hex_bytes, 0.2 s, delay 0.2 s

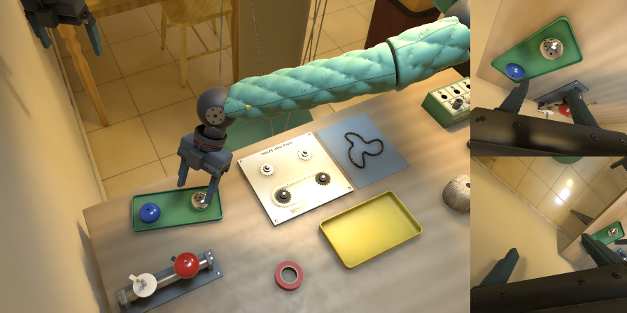R -357 566 695, 0 100 0, 98 0 -20, 110. L -94 786 459, -28 87 -41, 83 0 -56, 67. Camera 886, 0 82 57, 100 0 0

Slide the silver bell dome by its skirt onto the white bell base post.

7FF8018008008008000008887F087A7D37FE7CC64A
